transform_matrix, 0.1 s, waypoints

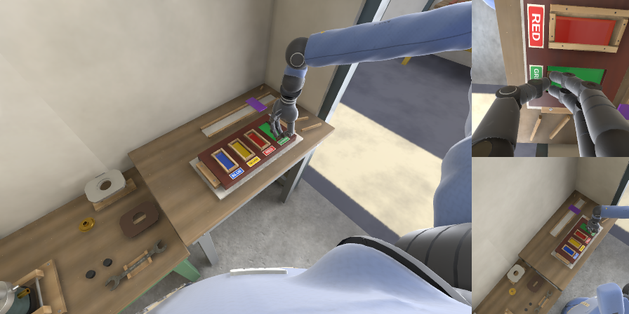R 696 -356 70, 0 0 -100, 90 44 0, 0, tips 0 -12 176, 15 8 177, -15 7 177. Base. Head -13 53. Camera 125 -23 736, 58 -13 -80, -23 -97 0
matrix: -0.444 0.896 0.004 0.696 0.896 0.444 0.002 -0.356 0.000 0.005 -1.000 0.070; gripper: 0.000; thumb: 0.000 -0.012 0.176; index: 0.015 0.008 0.177; middle: -0.015 0.007 0.177
base: 0.000 0.000 0.000
head: -0.228 0.926

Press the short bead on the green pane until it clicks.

matrix: -0.443 0.896 0.004 0.710 0.896 0.443 0.004 -0.357 0.002 0.006 -1.000 0.091; gripper: 0.001; thumb: 0.000 -0.015 0.176; index: 0.015 0.011 0.177; middle: -0.015 0.010 0.178
head: -0.228 0.924
